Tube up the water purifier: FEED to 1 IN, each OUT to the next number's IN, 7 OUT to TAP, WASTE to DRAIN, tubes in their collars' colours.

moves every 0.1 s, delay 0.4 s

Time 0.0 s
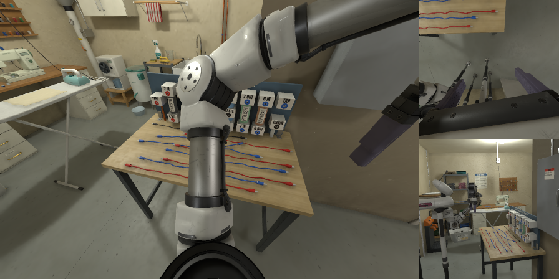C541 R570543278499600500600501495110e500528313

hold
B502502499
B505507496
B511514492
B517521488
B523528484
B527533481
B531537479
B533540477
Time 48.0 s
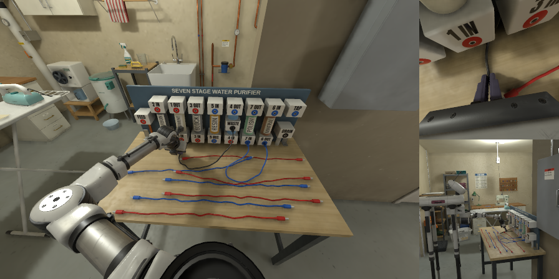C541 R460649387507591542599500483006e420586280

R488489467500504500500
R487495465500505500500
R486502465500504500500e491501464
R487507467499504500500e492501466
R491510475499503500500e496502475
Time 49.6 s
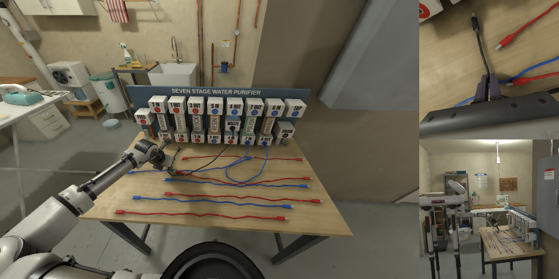C541 R450647361511591540596500473006e412584253

R500495498
R500486493
R500474494
R500464500e500481498
R505463514e503478515
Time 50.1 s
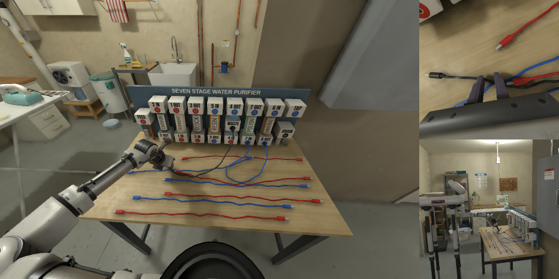C541 R450647361511591541596500473023e412584253

R509472531
R511485543
R511495548e511498546
R509505548e513503545
R507516546e514509541
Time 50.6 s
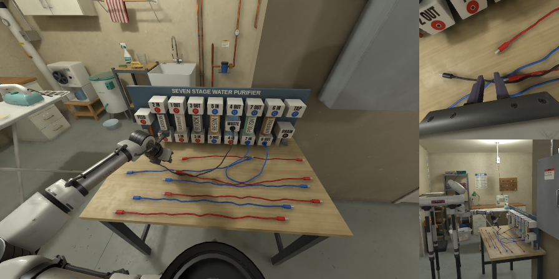C541 R450636360511591541596500473023e412578253

R505524536
R503524522
R501517510
R499509503
hold
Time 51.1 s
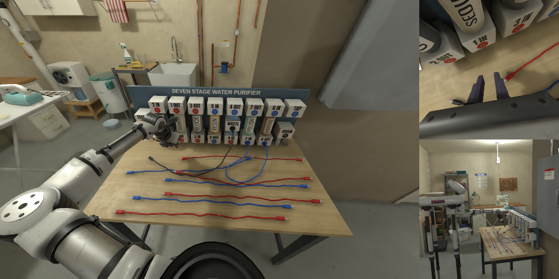C541 R455633384511591540596500473023e418578276

hold
hold
R496489497
R492479495500499500500
R487476492500493500500e496484490
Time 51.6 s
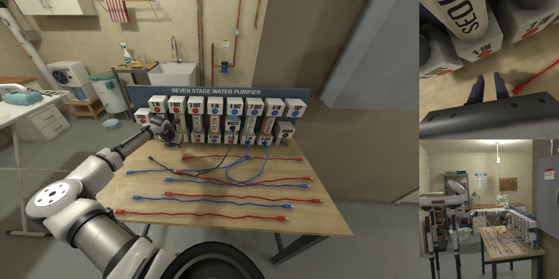C541 R456640390511591540596500473023e420582281

R484481490500487499500e495482486
R481485489500482500500
R481489489500480500500
R480491489500480500500
R480493488500480500500
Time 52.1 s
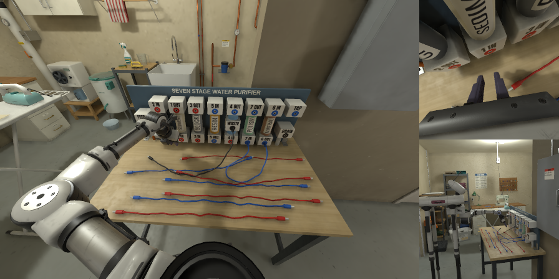C541 R452633388509591541598500479023e419579279

R479494488500480500500
R479497488500480500500e498490490
R478500489500480500500e499490492
R478502489500480500500e499492493
R479506490500480500500e499498496
